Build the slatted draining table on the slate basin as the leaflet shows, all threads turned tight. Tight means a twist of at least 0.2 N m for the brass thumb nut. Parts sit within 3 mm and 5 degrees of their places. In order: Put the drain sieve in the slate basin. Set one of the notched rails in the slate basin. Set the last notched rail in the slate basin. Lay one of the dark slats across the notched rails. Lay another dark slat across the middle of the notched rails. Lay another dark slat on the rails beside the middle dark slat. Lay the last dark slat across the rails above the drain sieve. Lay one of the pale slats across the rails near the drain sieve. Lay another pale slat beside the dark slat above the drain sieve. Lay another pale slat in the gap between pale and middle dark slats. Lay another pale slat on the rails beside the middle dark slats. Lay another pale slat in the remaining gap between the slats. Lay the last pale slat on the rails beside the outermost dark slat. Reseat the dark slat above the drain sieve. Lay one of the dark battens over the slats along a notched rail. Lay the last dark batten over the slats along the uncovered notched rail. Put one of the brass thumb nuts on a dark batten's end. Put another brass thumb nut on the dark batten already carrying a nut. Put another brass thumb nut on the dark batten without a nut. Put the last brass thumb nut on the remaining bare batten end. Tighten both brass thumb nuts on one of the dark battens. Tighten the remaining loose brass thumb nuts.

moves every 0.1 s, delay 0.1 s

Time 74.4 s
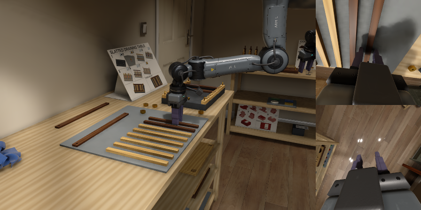C518 R711580656509594534596482523040e728539550 L520609524500600500541500591031e608540516

hold
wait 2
L500500500500500500481
hold
hold
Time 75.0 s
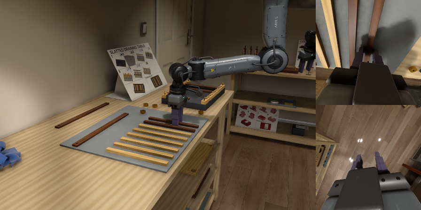C518 R711580656509594534596482524040e728539550 L520610524500600500541500591031e608540516

hold
hold
hold
L500499500
L500495500500500500495
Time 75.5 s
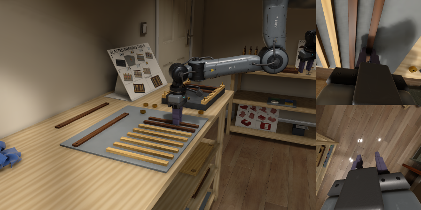C518 R711580656509594534596482524040e728539550 L520610524500600500541500591016e608540516

L500490500
L500481500
L500473501
L501467507
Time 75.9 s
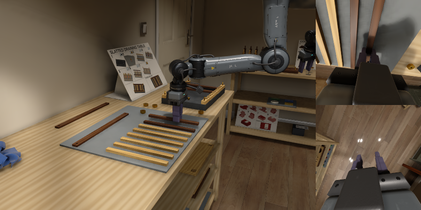C518 R711580656509594534596482524040e728539550 L520605524500600500541500591016e608540514

L505466516
L511475529e494499478
L516487540e492499482
L517495546500501499500e491500490
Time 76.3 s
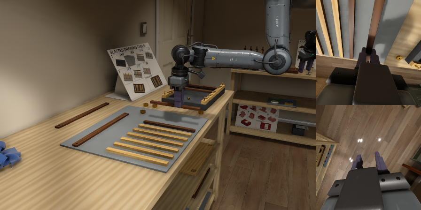C518 R711580656509594534596482524040e728539550 L522592532500600500541500591016e607539505

L517499549e489500496
L518500549501501500500
L518500549501501500500
L518500550
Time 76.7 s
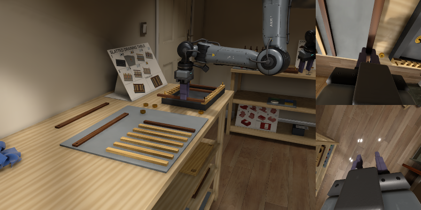C518 R711580656509594534596482523040e728538550 L530591553500600500542500591016e602539502

L518500549
L518500549500501500500
L518500549
L518499549501501500500
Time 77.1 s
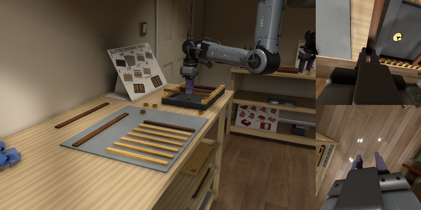C518 R711580656509594534596482523040e728538550 L537591574500600499543501590016e593540506

L518499549
L518500549
L518499549500501500500
L518499547
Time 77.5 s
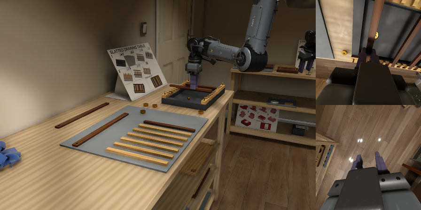C518 R711580656509594534596482523040e728538550 L545591596500600500544500590016e587540519

L516501543
L513508533501501499500
L509515522
L504516510
